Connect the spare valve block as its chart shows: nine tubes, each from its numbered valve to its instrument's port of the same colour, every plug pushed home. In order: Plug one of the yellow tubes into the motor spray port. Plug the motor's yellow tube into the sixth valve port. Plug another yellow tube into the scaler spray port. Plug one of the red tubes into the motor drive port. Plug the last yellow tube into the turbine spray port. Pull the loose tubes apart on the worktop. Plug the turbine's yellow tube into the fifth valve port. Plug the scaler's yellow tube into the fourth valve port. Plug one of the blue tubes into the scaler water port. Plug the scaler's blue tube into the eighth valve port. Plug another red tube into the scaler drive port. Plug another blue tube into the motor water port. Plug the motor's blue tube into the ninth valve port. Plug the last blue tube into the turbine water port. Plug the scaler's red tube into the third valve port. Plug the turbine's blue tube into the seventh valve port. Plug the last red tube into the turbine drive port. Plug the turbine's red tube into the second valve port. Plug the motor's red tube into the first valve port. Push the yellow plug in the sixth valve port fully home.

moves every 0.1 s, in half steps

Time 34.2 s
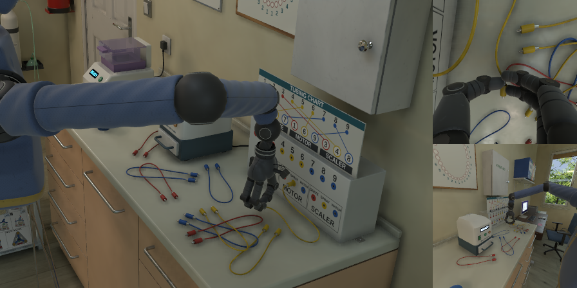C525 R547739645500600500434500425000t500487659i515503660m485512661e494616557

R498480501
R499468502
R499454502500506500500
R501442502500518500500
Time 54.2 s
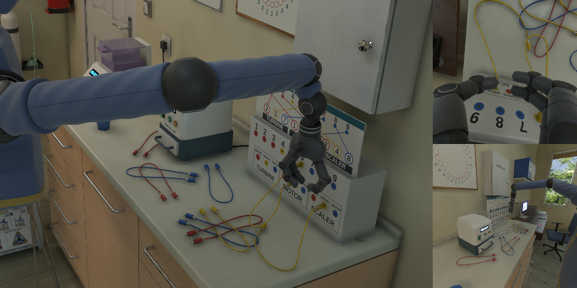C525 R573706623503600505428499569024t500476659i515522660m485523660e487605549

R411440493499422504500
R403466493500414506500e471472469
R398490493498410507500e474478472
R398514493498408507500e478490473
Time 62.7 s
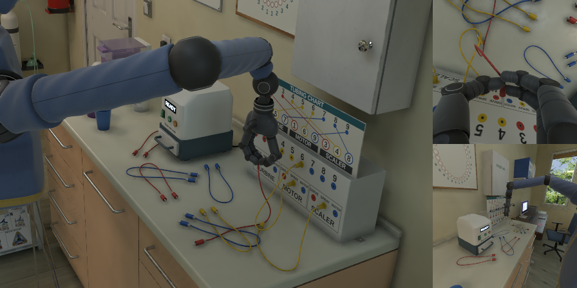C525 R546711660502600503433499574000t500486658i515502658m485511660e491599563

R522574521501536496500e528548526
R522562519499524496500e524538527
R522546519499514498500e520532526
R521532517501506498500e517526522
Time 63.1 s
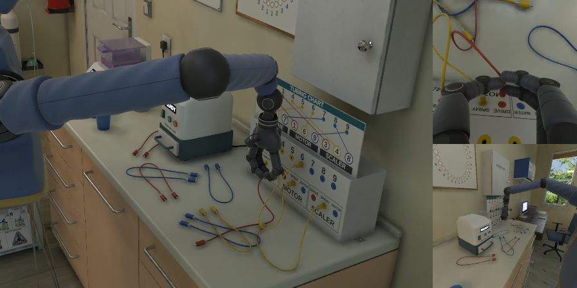C525 R551724664503600502446500584000t500486658i515502658m485511660e496606570

R520524513
R518516514
R513512511
R506506507
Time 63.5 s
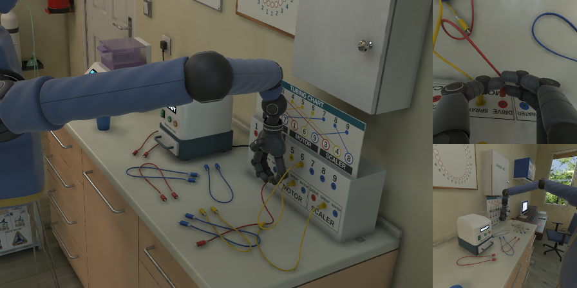C525 R555728666504600502446500584000t500486658i515502658m485511660e498609574

R503500503499502498500
hold
hold
hold
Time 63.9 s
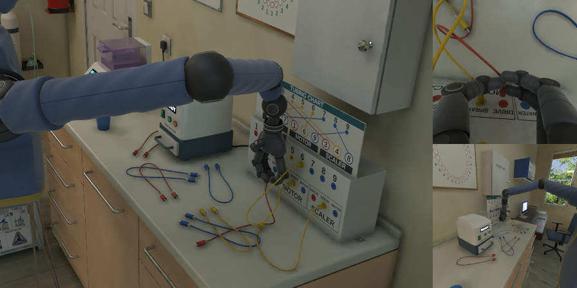C525 R556728666504600502447501585000t500486658i515502658m485511660e498610574

hold
hold
hold
hold
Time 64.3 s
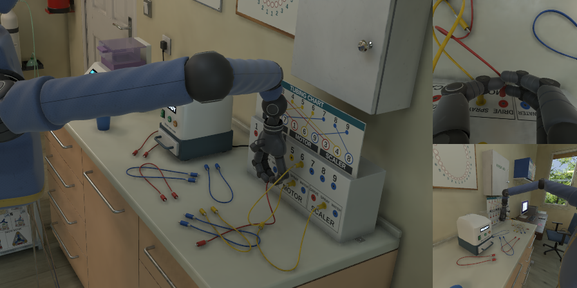C525 R556728666505600502447501585000t500486658i515502658m485511660e498610574

hold
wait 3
R500498506
R503498510500502500500
R505498511
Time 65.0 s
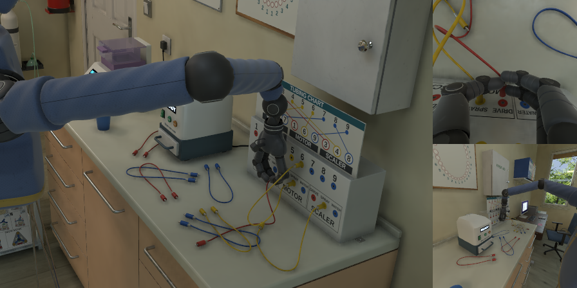C525 R557728667504600502447500585000t500486658i515502658m485511660e499610575

R505498511502502499500
R507498511
R507496509
R506496507
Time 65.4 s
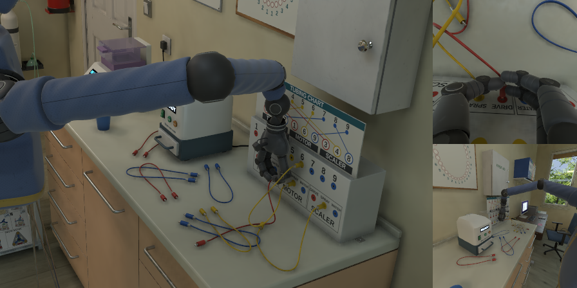C525 R559728669504600503448500585000t500486658i515502658m485511660e499611577

R504498505
R501498504
hold
hold
R501496502
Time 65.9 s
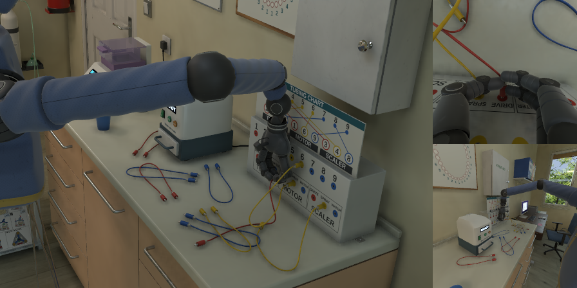C525 R559728669505600503448500585000t500486658i515502658m485511660e500611578

R501496502500502500500
R501494504
R504494505
R508494506
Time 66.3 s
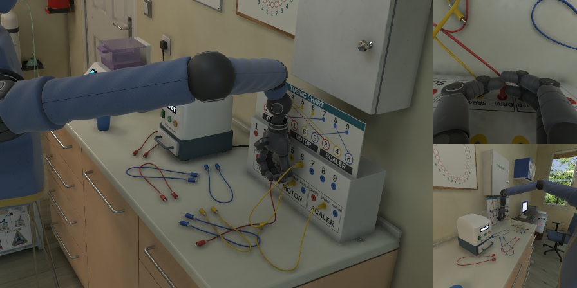C525 R560728670504600503449500586000t500486658i515502658m485511660e500611579

R510496508
R511496509
R510496508
hold
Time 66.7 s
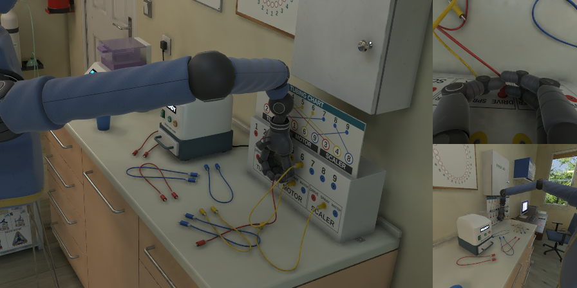C525 R561728670504600503449500586000t500486658i515502658m485511660e500611580

hold
R498498501
hold
hold
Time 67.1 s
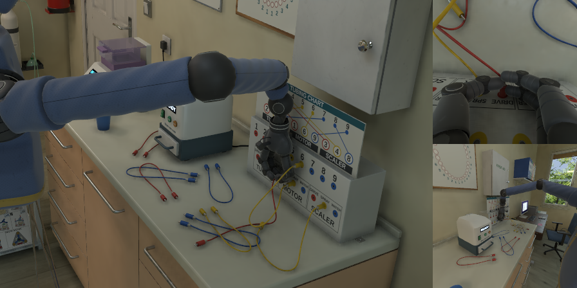C525 R561728670505600503449500586000t500486658i515502658m485511660e500611580

R499496502
R496496501
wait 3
Rt500515491i500492495
R501496502t500513492i500495496m500488494
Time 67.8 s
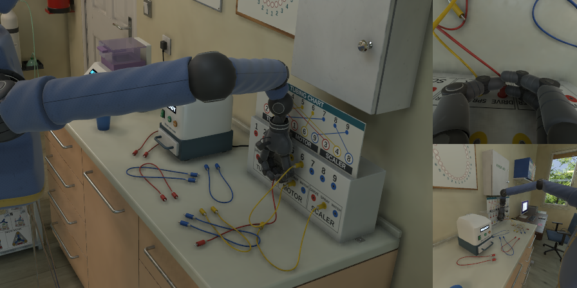C525 R561728670504600503449500586000t500487659i515502659m485511661e500611579

R504496505t500505496i500503499m500495497
R506496507t500497499i500512501m500503499
Rt500495500i500514501m500505499
Rt500495500i500513502m500506500
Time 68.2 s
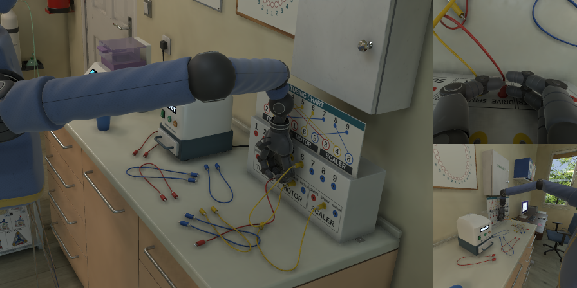C525 R561728671504600503449500586007t500485658i515513659m485515660e500612580

Rt500495501i500506501
Rm500501500
Rt500496502
R503494503t500496502m500499500
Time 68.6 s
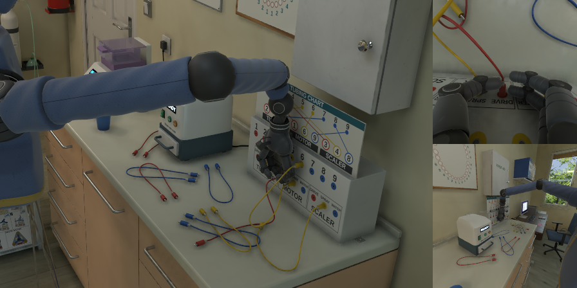C525 R561728671504600503449500586012t500483658i515517660m485517660e500612580

Rt500496502
R501496502
R500494500
R498494501t500497502
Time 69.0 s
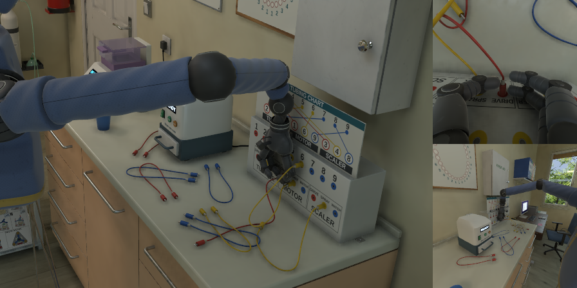C525 R561728671504600503449500586015t500480659i515517660m485517660e500611580

R491492498498500501500t500501500
R484490496
R479488493t500502499
R472486487t500502499
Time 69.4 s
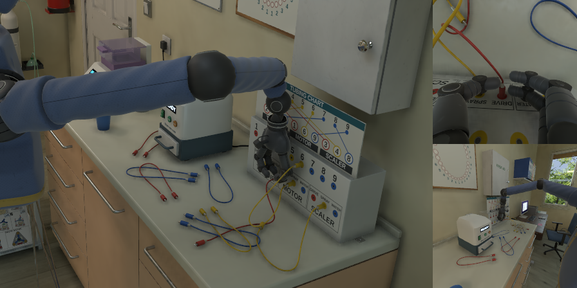C525 R558726669504600502449500586014t500481659i515517660m485517660e500610578

R464484481t500500499i500501500m500501500
R459476478500498500500t500495500i500506500m500506500
R459464478500494500500t500494500e484482465
R458448476501486502500i500504500e480472464
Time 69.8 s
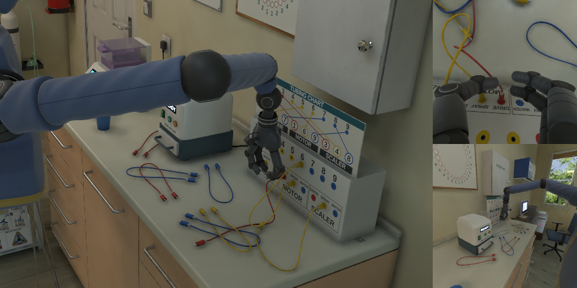C525 R550721664505600503446500584023t500477659i515522660m485521660e496607570

R458432474501476504500e476470459
R455426471502462506500e471466456
R453430465502446508500e469466457
R448450460503432510500t500501500e472474458
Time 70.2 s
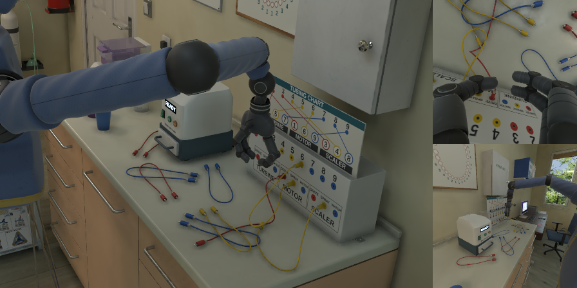C525 R540706657500600506421496561025t500475658i515522660m485522660e490599559

R442474456501424512500e477482461
R440506454499418513500e486496471
R437532453499414513500e492502479
R438552455497418511500e499508490
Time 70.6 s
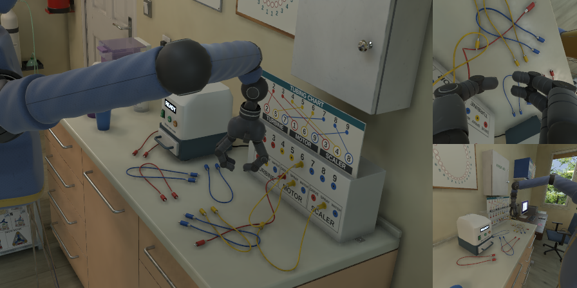C525 R527710646489599502401489504024t500476658i515522660m485522660e485597552

R443562458496424509500e504512499
R451566466496436509500e509516504
R462560475496454507500e512518507
R475554484497472503500e513520509
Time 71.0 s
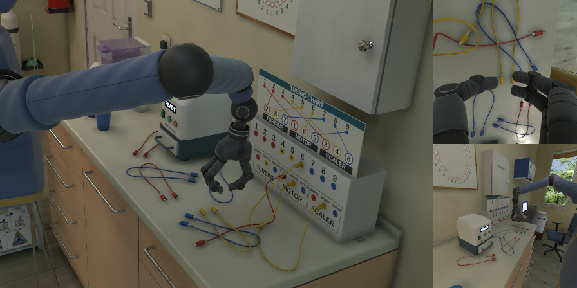C525 R518724639484599494409483463024t500476658i515522660m485522660e487599552

R486548494498486501500
R494540500500494500500
R496538501
R498534501
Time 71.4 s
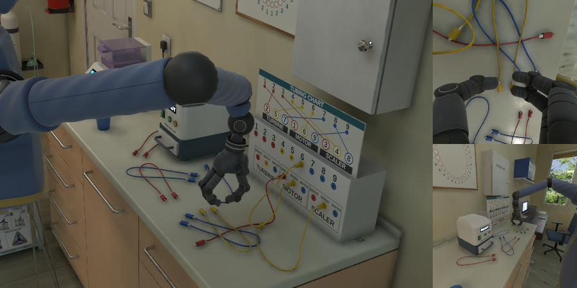C525 R517734638484598493411483459024t500476658i515522660m485522660e489604553

R496528501
R496520501
R498512501
hold
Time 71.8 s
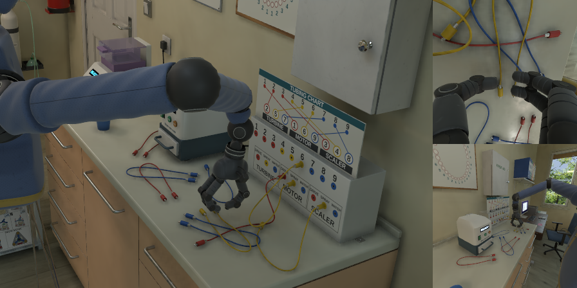C525 R517738638484598493411483459024t500476658i515522660m485522660e491607554

R496500501
hold
hold
hold
R496500507500498500500
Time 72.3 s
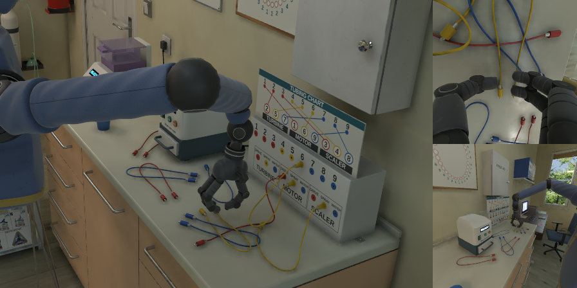C525 R517739638485599493411483459024t500476658i515522660m485522660e491607553

R494504516500494500500t500503499i500497499m500498499
R492510525500488500500t500503500i500497500m500497500
R490516532500486500500t500503499i500497499m500497499e516502535
R489520528500488500500t500501501i500499501m500498501
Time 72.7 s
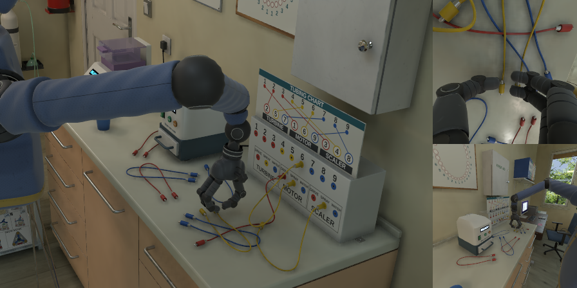C525 R516742644485598491415482451018t500479658i515520659m485520659e493608559

R491518521500492500500t500502499i500498499m500498499
R494518510500496500500t500500501i500500501m500500501
R497518503
R496516501
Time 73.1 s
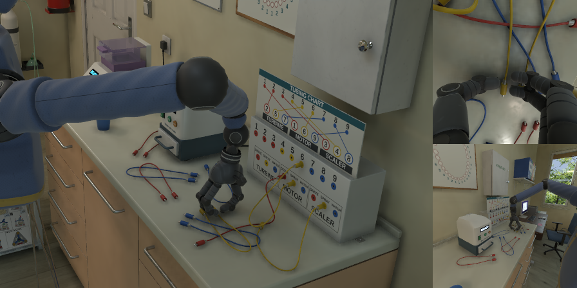C525 R515747645485598491416482449018t500480659i515519660m485520660e495610563

R496510501
hold
R496500501
Rt500503501i500495500m500495500
Rt500504501
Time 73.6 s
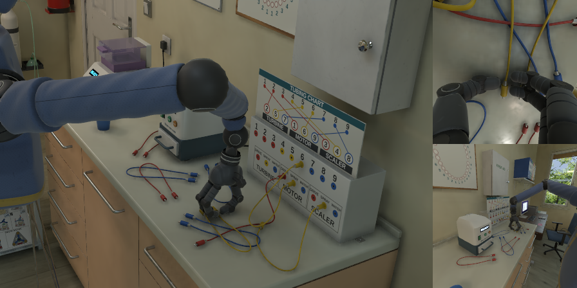C525 R515748645485598491416482449016t500481658i515519661m485519660e495611563

Ri500494500m500494500
Rt500503500i500494499m500494499
Rt500503500i500494500m500495500
Rt500498500i500495500m500501500
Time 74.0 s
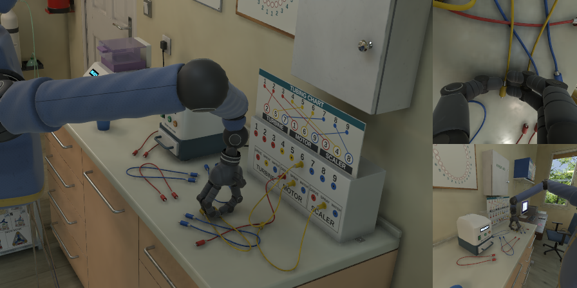C525 R515748645485598491416482449005t500484659i515512660m485513660e495611563

Ri500495500
Ri500494499
Ri500494500
Rt500501500i500500499m500499499
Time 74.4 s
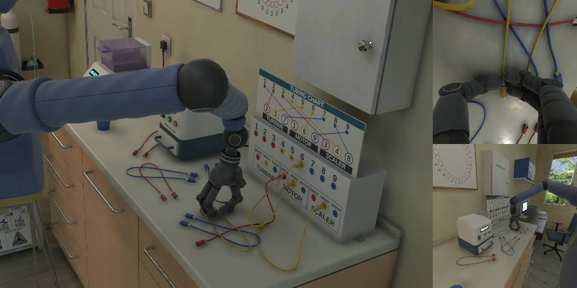C525 R515748645485598491416482449005t500483658i515506660m485515660e495611563

Rt500504499i500499498m500496498
hold
Rm500497499
hold
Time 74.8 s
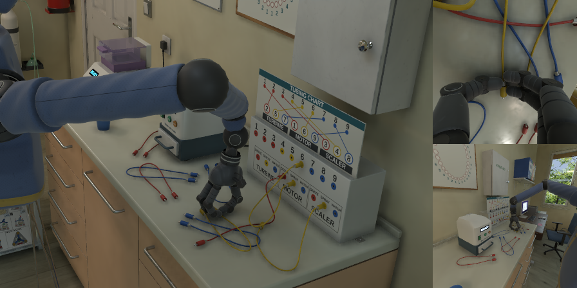C525 R515748645485598491416482449002t500485658i515506659m485513660e495611563

hold
Ri500498499
hold
R498494501
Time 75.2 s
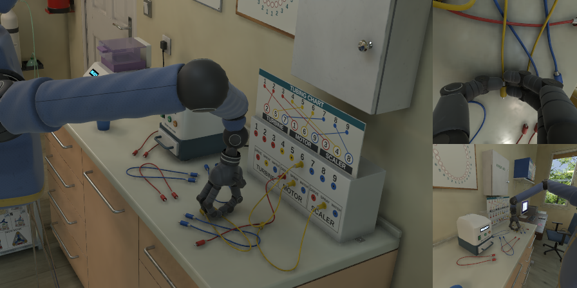C525 R515748645485598491416482449002t500485658i515506659m485513660e495611563

R498490501
R499478502
R499462502t500503499i500498499m500497499
R497442503i500497499
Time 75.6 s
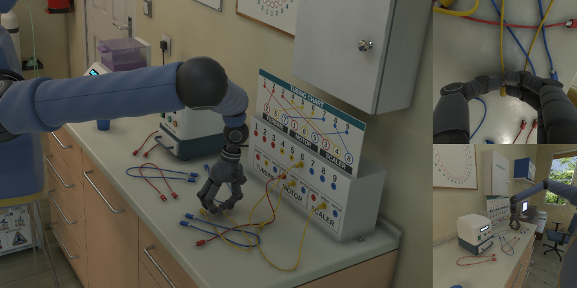C525 R515744645485598491416482449001t500485658i515506659m485513660e494609562

R497424505500504500500t500504499e483462490
R497414513499514498500t500504498i500496498m500496498e481458491
R497412526501528498500t500505498i500496498m500495498e483466490
R499418542503544497500t500505497i500495498e487480491
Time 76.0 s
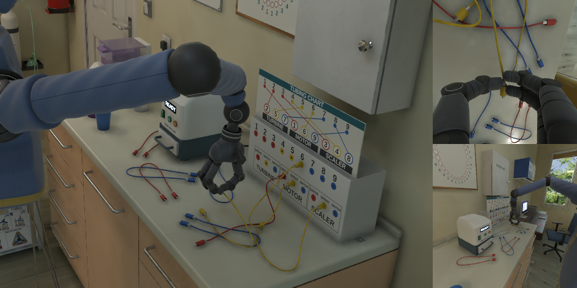C525 R515726648486599494410484458000t500486658i515505660m485512660e490600559

R503428557503562495500t500506497m500494498e495492497
R506440567502576493500e502498506
R512450575504582491500t500507496i500494497m500494497e506500515
R521464577501582489500t500508496m500493497e513506525
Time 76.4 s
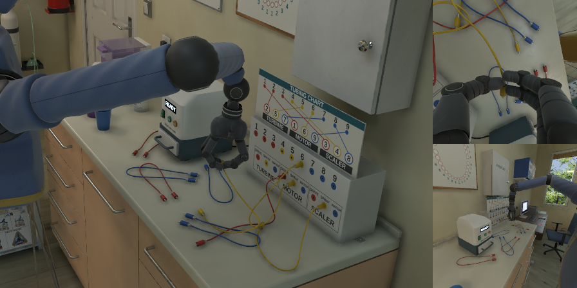C525 R517713662490600503401490510000t500486658i515505660m485512660e490598561

R533480576501584489500i500494496e520512542
R545500573500582492500t500509495i500494496m500492496e525516553
R555520566500574492500t500509495i500493496e529526560
R558534554498560492500t500510495m500491496e529530560
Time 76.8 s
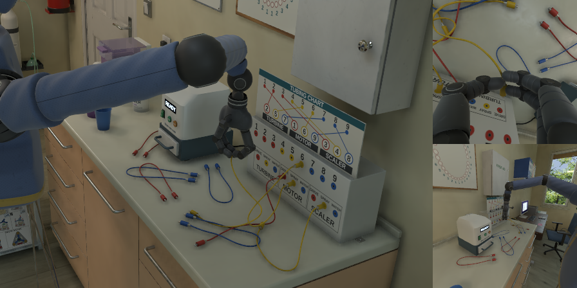C525 R527713678500600505424496565000t500487659i515504660m485512660e495600573

R557540542498546492500t500510494i500492495e526532557
R550540532498534494500t500511493m500490495e521532548
R540538524499522496500i500491495m500489495
R532530518499512496500t500512493
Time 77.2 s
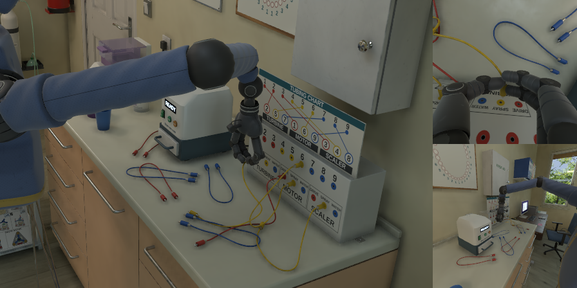C525 R539722686503600503445500583000t500487659i515503660m485512660e499606585

R523524515t500512492m500488494
R513516511t500513492i500491494
R508510506i500490494
R503504503t500514491m500487493
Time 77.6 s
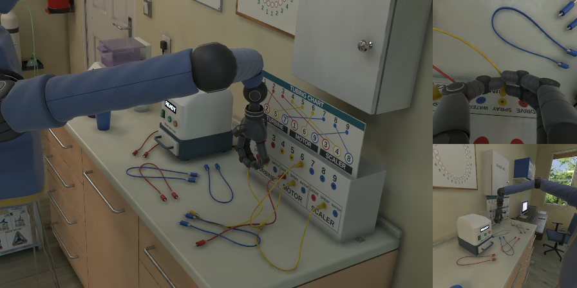C525 R543726688504600502446500584000t500487659i515502660m485512661e501609589

hold
Rt500515490i500490493m500486492
R496498501
hold
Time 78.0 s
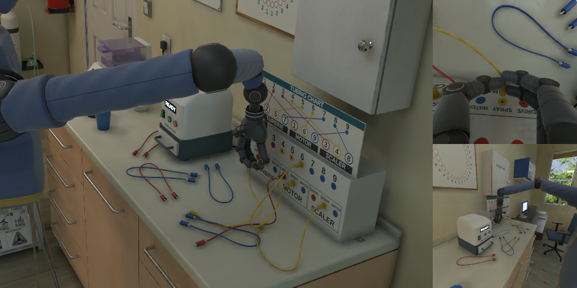C525 R543727688505600502446500584000t500487659i515502660m485512661e501609589

hold
hold
hold
hold
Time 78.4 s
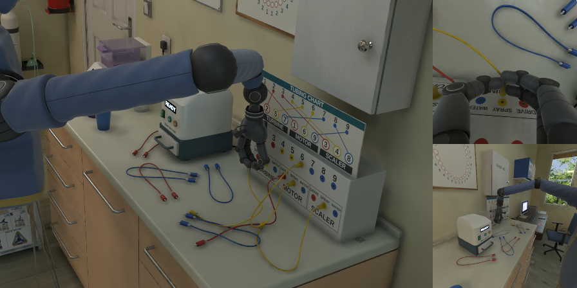C525 R543727688505600502446500584000t500487659i515502659m485512661e501609589

hold
hold
hold
hold
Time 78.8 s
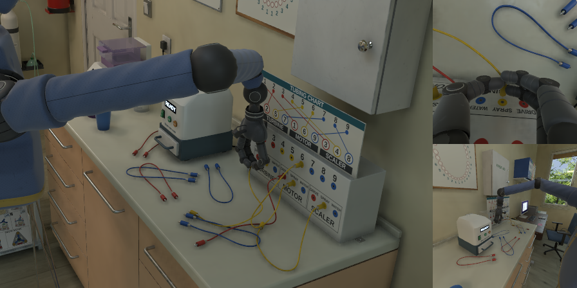C525 R543727688505600502446500584000t500487659i515502659m485512661e501609589

R501498504
R504500507502502499500
R505502509
R506502507500502500500
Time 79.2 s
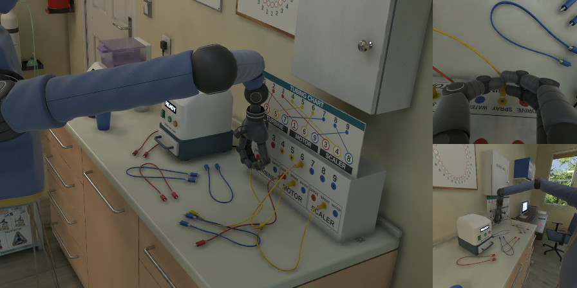C525 R544728689505600503447500585000t500487659i515502659m485512661e501610589

R507500509
R507498509
R506498507
R505498505
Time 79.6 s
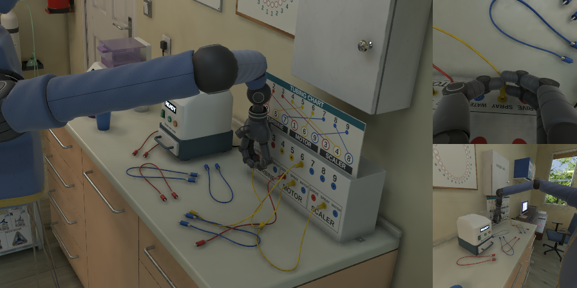C525 R546728691504600503447500585000t500487659i515502659m485512661e502611592

R504496505
R504496505
hold
hold
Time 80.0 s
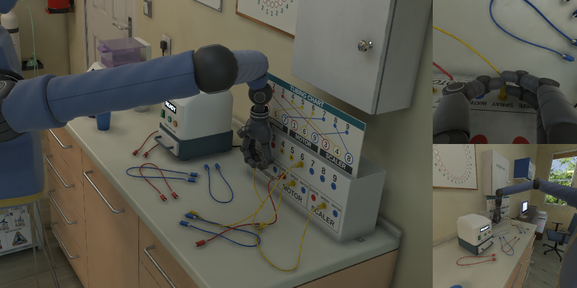C525 R547728691504600503447500585000t500487659i515502659m485512661e502611593

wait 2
R501494502
R503492503
R505492505
R508494508
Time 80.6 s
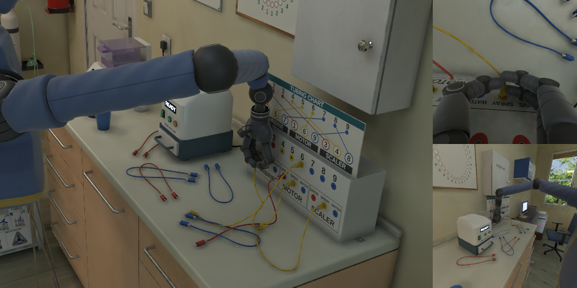C525 R548728691504600503447500585000t500487659i515502659m485512661e502611593

R511494509
R511494509
R508494508
R508494508
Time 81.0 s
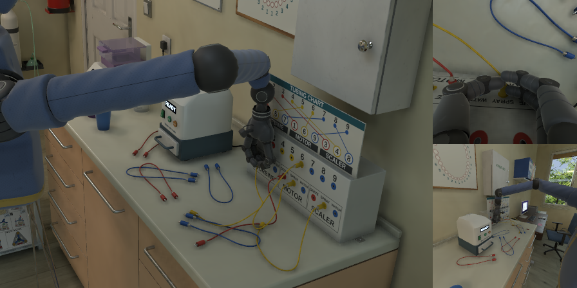C525 R549728692504600503447500585000t500487659i515502659m485512661e502611594

hold
hold
R499498502500500500500
hold
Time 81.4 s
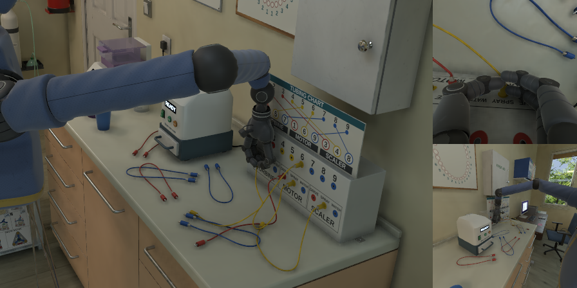C525 R549728692504600503447500585000t500487659i515502659m485512661e502611594

hold
hold
R496496501
hold
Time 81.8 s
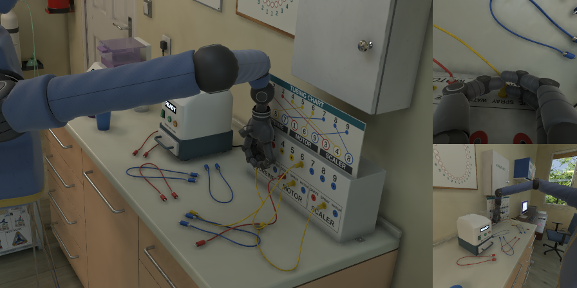C525 R549728692504600503447500585000t500487659i515502659m485512661e502611594

hold
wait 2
R499496502t500513491i500492495m500487493
R504494505t500506495i500501498m500494496
R506494507t500498499i500511501m500502499
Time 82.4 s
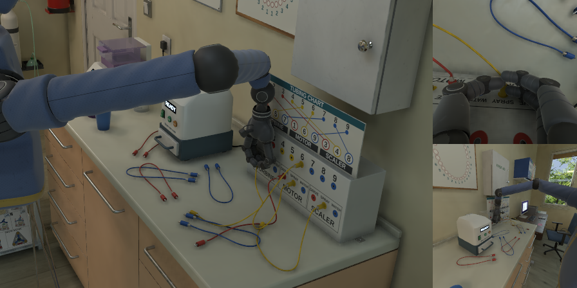C525 R549728692504600502447500585000t500487659i515503659m485512661e502611594

R506494507501500498500t500495500i500514501m500505499
R506494507t500494500i500514501m500505499
Rt500494500i500508501m500504500
Rt500495500i500503500
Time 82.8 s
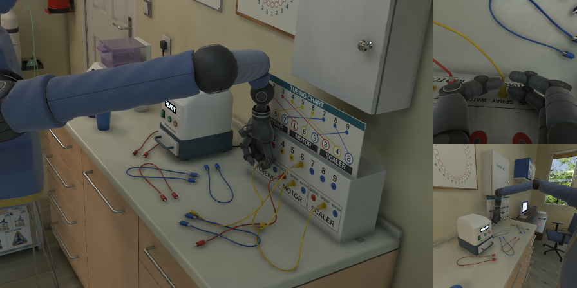C525 R549728692504600503447500585012t500483658i515517660m485517660e502612594

Rt500495500
Rt500496501m500500501
R505494503
R502494501t500498501m500499500
